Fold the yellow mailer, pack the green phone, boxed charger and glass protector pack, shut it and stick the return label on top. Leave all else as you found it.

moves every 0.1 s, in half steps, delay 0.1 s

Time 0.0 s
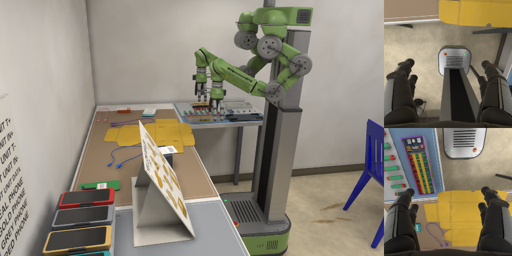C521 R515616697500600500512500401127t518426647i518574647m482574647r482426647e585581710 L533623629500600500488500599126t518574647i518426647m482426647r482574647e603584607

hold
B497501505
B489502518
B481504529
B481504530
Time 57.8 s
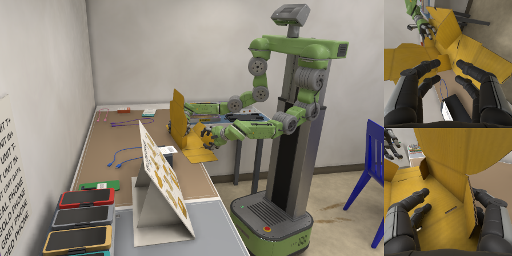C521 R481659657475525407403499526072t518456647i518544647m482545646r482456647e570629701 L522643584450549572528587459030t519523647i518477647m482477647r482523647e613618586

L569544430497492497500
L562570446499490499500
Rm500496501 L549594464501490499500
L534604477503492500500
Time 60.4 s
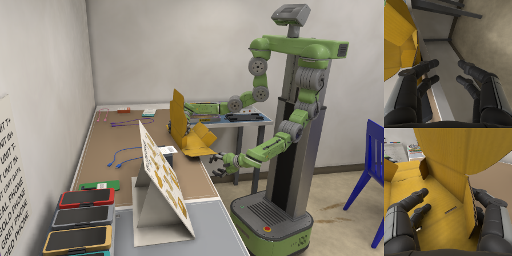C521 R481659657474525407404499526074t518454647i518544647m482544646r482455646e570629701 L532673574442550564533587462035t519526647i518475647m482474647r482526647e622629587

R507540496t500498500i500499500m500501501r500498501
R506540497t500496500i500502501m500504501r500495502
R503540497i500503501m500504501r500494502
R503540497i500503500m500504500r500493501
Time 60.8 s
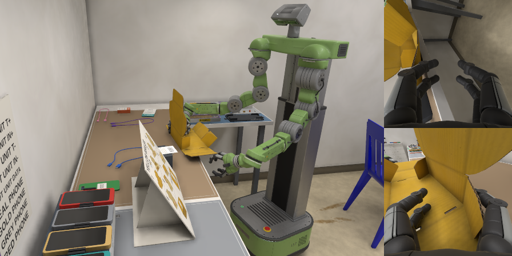C521 R481659657474525407404499526078t518452647i518546647m482547647r482454647e570629701 L532673574442550565533587463036t519526647i518474647m482474647r482526647e622629587

Ri500503500
Ri500503499r500494501
Rr500494501
Ri500502499r500493501
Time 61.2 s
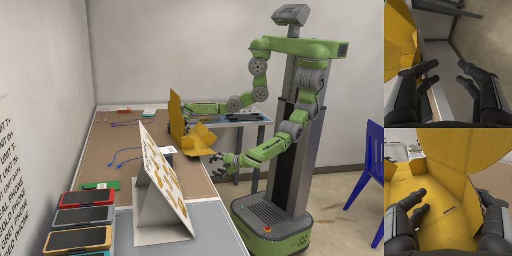C521 R480659657474525407404500526083t518451647i518549647m482550647r482453647e569628701 L532673574442550565533587463036t519526647i518474647m482474647r482526647e622629587

hold
hold
Rr500492500
L494500500t500502500i500498500m500498500r500502500
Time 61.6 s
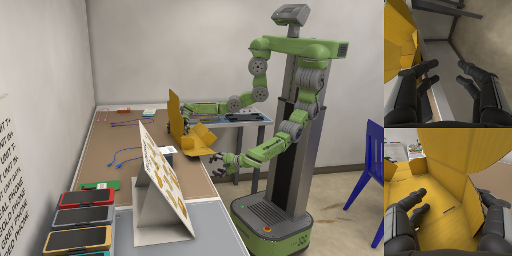C521 R480659657474525407404500526084t518451647i518550646m482550647r482452647e569628701 L532673574442550565533587463036t519526647i518474647m482474647r482526647e622629586

Rr500491500 L493480501503500500500t500507500i500492500m500493500r500507500
L490454504506500503500t500501500i500496500m500498500r500502500
Ri500499501 L487442513510500507500t500505500i500491500m500494500r500505500
Rr500491500 L485442524513498510500t500501500i500494500m500498500r500502500
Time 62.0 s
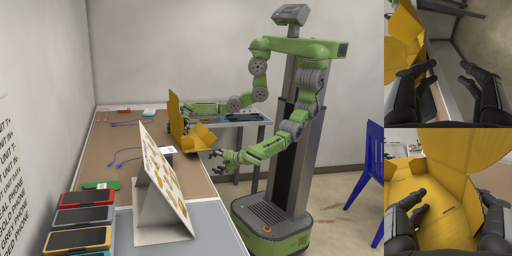C521 R480659657474525407404500526084t518451647i518551646m482550647r482452646e569628701 L531667575441547566531588465044t519530647i518470647m482470647r482530647e622628587

L483448534514496511500t500507500i500488499m500493500r500507500
Ri500499500r500491500 L483452540516494513500t500511500i500483499m500489500r500512500
L489466540520492503500t500516500i500477498m500484500r500516500
Rr500490500 L495480534527490490500t500517500i500474497m500482500r500518500
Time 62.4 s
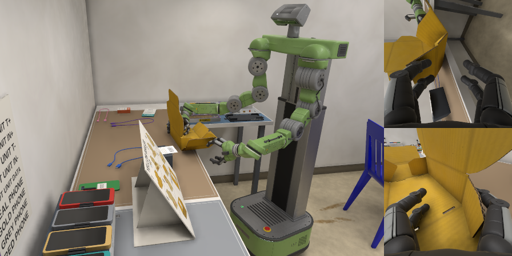C521 R480659657474525407404500526084t518451647i518550647m482550647r482451646e569628701 L528655582435535568525594475066t519539647i518457646m482461647r482539647e625628590

L500488528531490483500t500518500i500472496m500482500r500518500
L503492528531490480500t500515500i500474496m500484500r500516500
L502492527531490480500t500510499i500481496
L502492527532490478500t500505500i500490498m500495499r500505499e513492515
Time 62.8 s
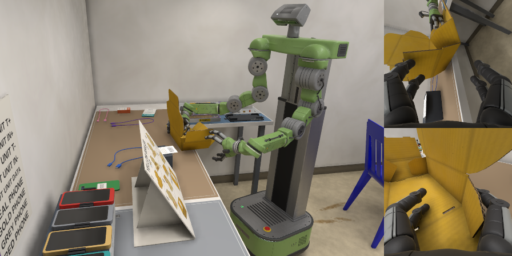C521 R480659657474525407404499526083t518451647i518549647m482550647r482451646e569628701 L529652588434530569538592497119t519561647i518426643m482440647r482560647e628628594

Re513512496 L502492527531490480500t500501500i500498500e513490515
Rr500489501 L502492527529490478500i500504502
L503492528529490478500i500508503
L502490530531490480500t500503500i500507503m500497500r500503500
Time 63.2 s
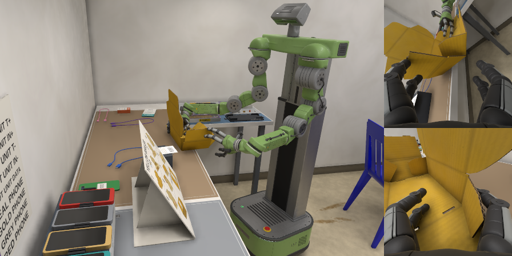C521 R480659657474525407404499526083t518451647i518549647m482550647r482451646e569629701 L530650593433525570549585517126t519563647i518421642m482437646r482563646e631626597

Rr500488500 L502492530528488480500t500505500i500505503m500495500r500505500
L499494530525486480500i500505503
Ri500500499r500488499 L496494533511478486500i500506503
L495494534494472489500t500498500i500506503m500503500r500497500
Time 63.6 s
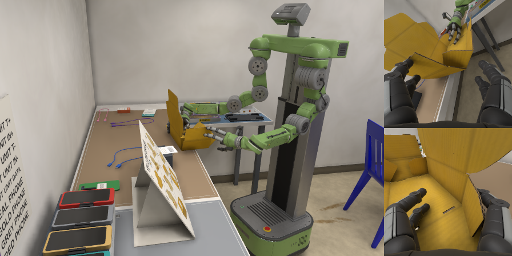C521 R480659657474525407404499526083t518451647i518549647m482550647r482452647e569629701 L531648599430521568558572538126t519568647i518425644m482433646r482567646e635626601

Rr500488499 L493492535484468493500t500492500i500504502m500509500r500491500
Rr500488499 L490492533482468496500t500488500i500502501m500513500r500487500
Re511508497 L485494519486476509500m500511500r500489500e545508522
L477496503488484524500t500499500m500505500r500495500
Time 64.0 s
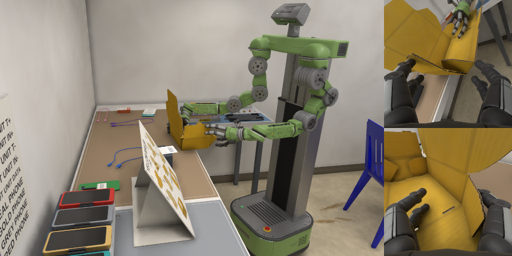C521 R480659657474525407404499526083t518450647i518549646m482550647r482451647e569629701 L529646606417530548552573545114t519558647i518429646m482443646r482557646e648624610

Ri500500501r500487499 L472498495489490534500t500506501i500504502m500504501r500496501
L469498492490492535500t500494502i500522504m500519500r500481500
L472502495492502534500t500493502i500517504m500516501r500484501
L476502499492512531500t500494500i500509500m500508500r500492500
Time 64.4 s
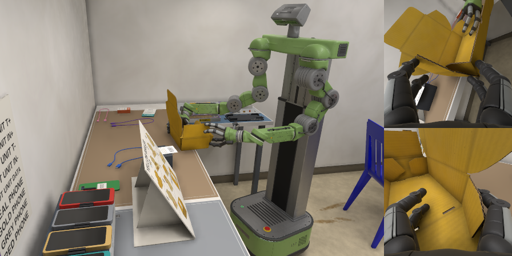C521 R480659657474525407404499527084t518450647i518550647m482550647r482452646e569628701 L524645605410513541532585542101t519558648i518440649m482456647r482548647e651629611

Rr500485500 L479498499495514523500t500495499i500504498m500503499r500492499
Ri500499500 L486498500t500495499m500502499r500492499
Rr500484499 Lt500493499i500505498m500505499r500492499
Rr500484499 Lt500491499i500507499m500507499r500492499
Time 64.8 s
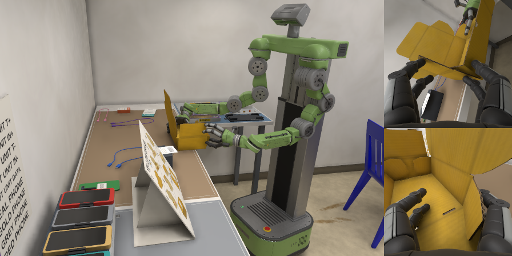C521 R479659657474525407404499527084t518450647i518550647m482550647r482453647e569628701 L522644605412503547523590537090t519553647i518447648m482461646r482540646e646633609

Rr500483499 Lt500490499i500508499m500507499r500492499
Lt500491500i500508500m500507500r500492500
Ri500499500 Lt500491500i500507500m500506500r500493500
Rr500482499 Lt500491500i500507500m500506500r500493500
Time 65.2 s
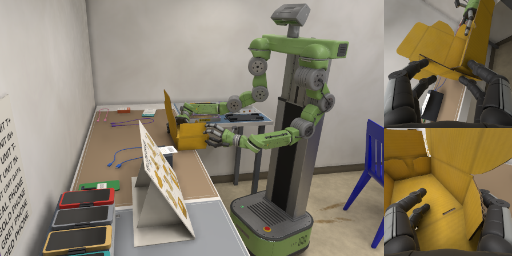C521 R479659657474525407404499527084t518450647i518550647m482550647r482452647e569628701 L522644606412503547523590537074t519545646i518455647m482470646r482530645e646633609

Li500505499r500496500
Rr500481498 Lt500505500i500498499m500483501r500518501
Ri500499500 Lt500508500i500495500m500480501r500521502
Lm500482501r500518501
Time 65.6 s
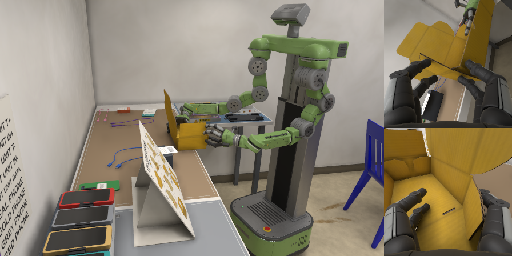C521 R479659657474525407404499527084t518450647i518550647m482550647r482452647e569628701 L522644606412503547523590538069t519543647i518458647m482466647r482534646e646633609

Rr500481498 Lt500499500i500502500m500496500r500505500
Rt500504500m500497500r500495500 L494504500t499490500m500517499r500486499
R517540494t500505500i500493500m500494500r500504500 L491504497
R518540493t500514500i500479499m500481499r500519499 L486502494
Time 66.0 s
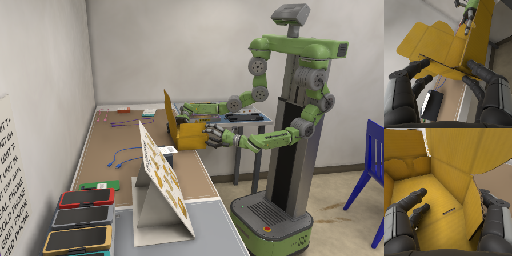C521 R480659657474525407404499527082t518452647i518550647m482549647r482453647e569628701 L522644606412503547523590537070t519543647i518457647m482464647r482535647e646633609

Rt500522497i500465495m500468495r500532495 L483502492t500509500i500493500m500482500r500518500
Rt500497500i500498500m500500499r500498500 L482502490501502499500
Ri500501500m500502500 L483504489i500493500
Ri500502500r500498500 L486504492t500499500i500501500m500497500r500503500
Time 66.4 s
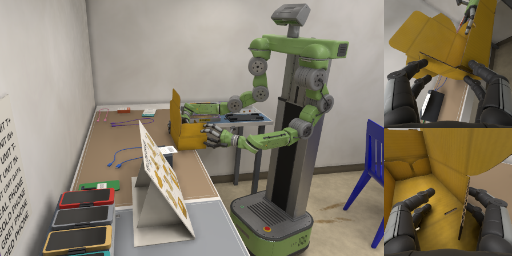C521 R480659657474525407404500527066t518463646i518545647m482544646r482456646e570629701 L519644604412503548524589538081t519549647i518452647m482454647r482545647e643634607

Rm500501500r500497501 Lt500502500i500497500m500496500r500505500
Rm500499500
Rr500496501 Lt499502500i500496500
Rm500498500r500495501 Li500498500
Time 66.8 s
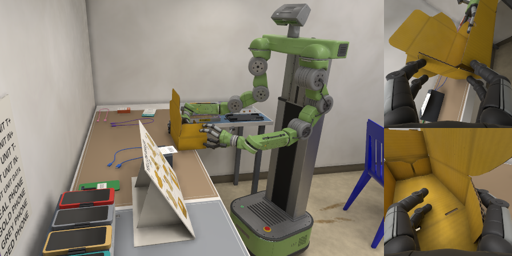C521 R481659657474525407404499527078t518454647i518547647m482548646r482457646e570629701 L519644603412503548524589538086t519551647i518449647m482449647r482550647e642634607

Ri500498500m500497500 L494504500i500499500
Rr500494502 Li500501500r500503500
Ri500497500m500497500r500493502 L493504501497504500500t500498500i500503500m500502500r500500499
Rm500496500 L489502506486512497500t500493500i500508500m500507500r500493500
Rr500492501 L486498511476520496500t500486500i500518500m500518500r500482500
Ri500497500 L483496514472524495500t500482499i500524498m500524498r500475498
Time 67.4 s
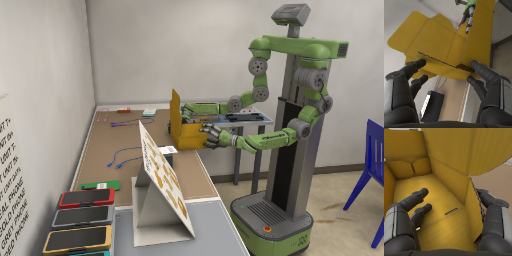C521 R481659657474525407404499527077t518454647i518547647m482547646r482457647e570629701 L518644604414505551526591534084t519550647i518450647m482451647r482548646e640633606

Rm500496500r500492501 L482494513472524495500t500487499i500517498m500516498r500485498
Ri500496500r500491501 L482494513470524493500t500496500i500503500m500501500r500499500
Rm500495500 L483494514470522493500t499499500i500496501m500494501r500508501
Rr500490500 L485496516469518492500t499501500i500492501m500491501r500510501
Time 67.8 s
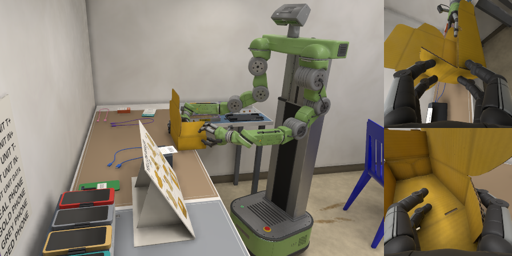C521 R481659657474525407404499526077t518454647i518547647m482547646r482457647e570629701 L517644607424520562533594510056t519540646i518469645m482470646r482529645e632631602

L483500517467514488500t499504501i500489501m500489501r500511501
Ri500496500r500490500 L485502519464510485500t499505500i500489500m500489500r500512500
Rr500489500 L487506519464508485500t499500500i500496500m500496500r500506501
L489506517464506485500r500503500
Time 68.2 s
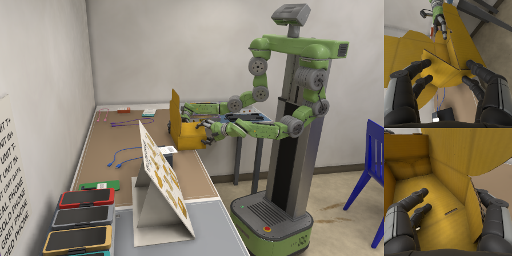C521 R480659657474525407404499527077t518454647i518546647m482547646r482456646e570629701 L515643610433539563540591486070t519543647i518458646m482458647r482540646e627627600

Rm500495501r500489501 L489506514464504485500t500497500i500505500m500505500r500495500
L489506514464502485500t500491499i500514499m500514498r500485498
Rr500489501 L492508514464502485500t500484498i500525497m500524496r500475496
L492508514464500485500t500474494i500537490m500534490r500463489
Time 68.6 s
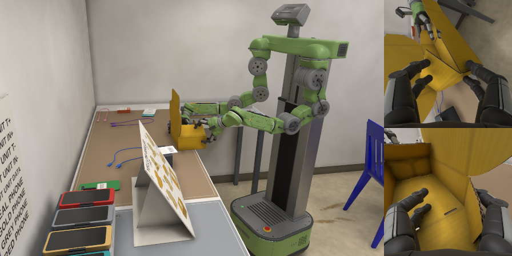C521 R480659657474525407404499527076t518454647i518546647m482546647r482456647e570629701 L515645612440560553548580464066t519541646i518459646m482462646r482540646e623624601

R513540496m500495500r500488500 L489506514463498486500t500476495i500531491r500466490
L487502516465496490500t499488498i500511497m500506499r500479495
Rr500487500 L487502519465494493500t499499501i500493504m500490505r500491499
Rm500495499 L490504518465494493500t499505502i500484506m500482507r500500501
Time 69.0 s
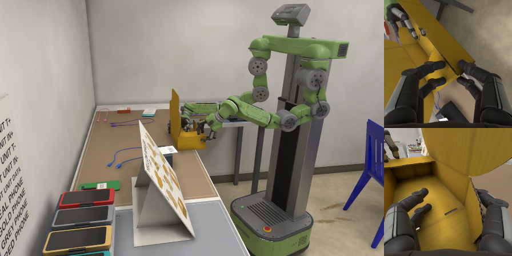C521 R480659657474525407404499527076t518454647i518546647m482546647r482456647e570629701 L515647613447576537556564448023t520526644i518487640m482489639r482527644e620621604

Ri500496500r500486500 L489508517465492493500t499506501i500484505m500484504r500501500
L490512513466492492500t499504501m500489502r500501500
Rm500495500r500486500 L493514510469494486500i500494502m500494501r500501501
Rr500485500 L492516506477498478500i500497501m500496501r500500501
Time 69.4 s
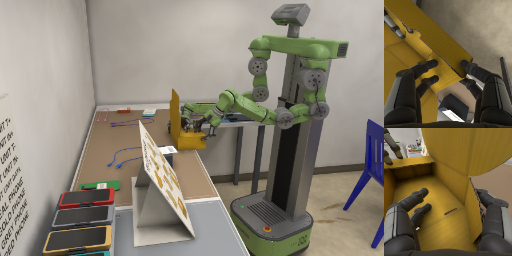C521 R480659657474525407404499527076t518454647i518546647m482546646r482456647e570629701 L514647615450586511562545436044t519531646i518472645m482472646r482531646e617619608

L490518502484498468500i500498501
L490518499488498463500t500500501r500499500
Rm500495500r500485499 L490518499490498462500t500501501m500502500r500499500
R513540496r500485499 L491516497494496463500t500494499i500509498m500510498r500490498
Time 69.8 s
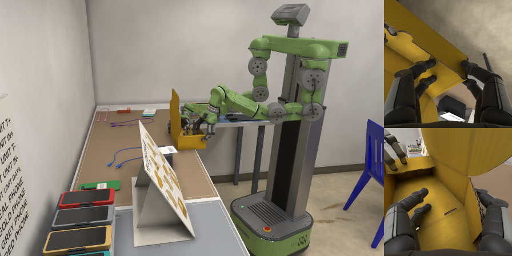C521 R480659657474525407404499527076t518454647i518546647m482546646r482456647e570629701 L513649615464593499569526432047t519532646i518468646m482468647r482533647e607613611

L494518494498494462500
Rr500485499 L494526492507490465500
L497530492511488472500i500504499m500508498
L501524493508490483500t500496499i500503500m500507499r500494499
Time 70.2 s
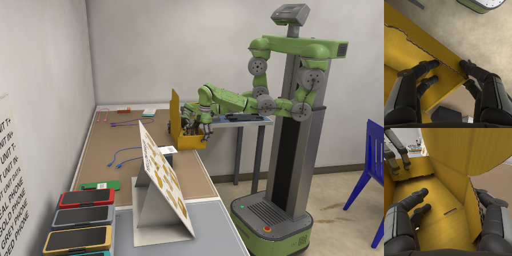C521 R480659657474525407404499527075t518454647i518545647m482545646r482455646e570629701 L513652614490599495575505434037t519528646i518476645m482472646r482528646e593603611

Rm500496500r500485500 L503514494504494493500t500492499i500507499m500510499r500490499
Rr500485500 L501508496501496499500t500492498i500508498m500510498r500490498
Rm500497500 L501508496t499491498i500509498m500512497r500489497
Ri500498501 L501506496501498501500t499491498i500509498m500513497r500488497
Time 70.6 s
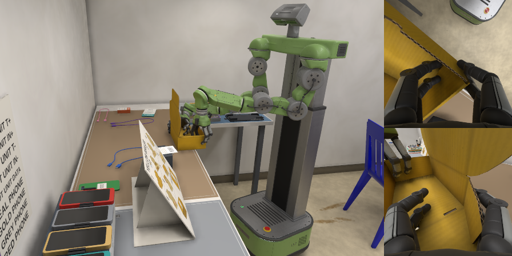C521 R480659657474525407404499527075t518454647i518545647m482545646r482455646e570629701 L514656613500600500579499439025t519523645i518482644m482479645r482522645e590600610

L501506496501496501500t500491498i500508498m500513496r500488497
Ri500498500m500497500 L501506496t500490498i500508498m500512496r500487497
Ri500499500 L500506497t500490498i500507498m500512497r500487497
Rr500484500 L499506499t500490497i500507498m500512496r500486496
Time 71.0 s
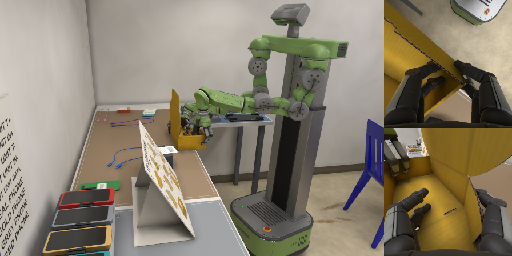C521 R480659657474525407404499527075t518454647i518545647m482545647r482455646e570629701 L515656612500600500580500440011t519518644i518491642m482486644r482516643e591601610

L499508501t500490497i500509497m500514495r500486496
Lt500490497i500510496m500515494r500486495
Rm500497500r500483499 Lt499489496i500511495m500517493r500485494
Ri500499499 Lt499489495i500512493m500518492r500483493
Lt499488495i500513493r500482493
Rm500498500 Lt499487494i500514492m500519491r500481491
Lt499486494i500515491m500520490r500480491
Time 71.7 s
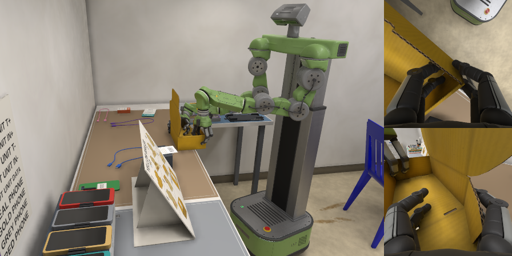C521 R480659657474525407404499527076t518454647i518545647m482545647r482455647e570629701 L515656612500600500580500440005t519515644i518494641m482488644r482513644e591601610

Rr500482499 Li500517491m500522490r500479491
Lt500485493i500518489m500523489r500478490
R514534494i500499500 L497506500
R511516494 L496504499t499483493i500520488m500524488r500476489
R504496501507496504500t500503500m500499500r500496500 Lt499483492i500521487m500525487r500475488
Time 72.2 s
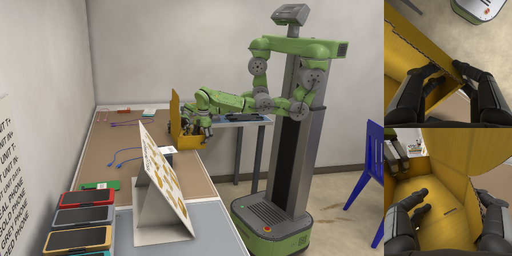C521 R480659657474525407404499527076t518454647i518546646m482546647r482455647e570629701 L515656612500600500580500440004t519514644i518494641m482488644r482513644e591601610

R486482520506492503500t500505500i500499500m500499500r500501500 Lt499482491i500521486m500526487r500474487
R465472547503488500500t500508500m500499500r500510499 L499502499
R448474575504484499500t500510500r500511500
R444482591506484497500t500512500r500512500
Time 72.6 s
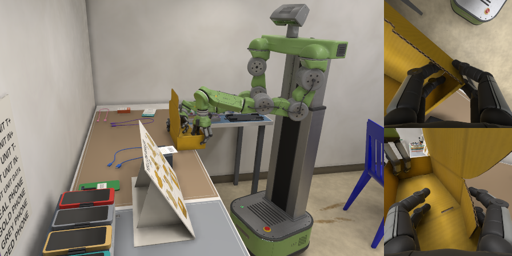C521 R477656661479527406402499522071t518459647i518545646m482546647r482456647e565626703 L514656612500600500580500440004t519514644i518494641m482488644r482513644e591601610

R442484594511488497500t500512500r500512500
R441484583518490501500t500512500r500512500 Li500522485
R450484557521492513500t500513500r500512500
R462486530521492521500t500513500r500512500
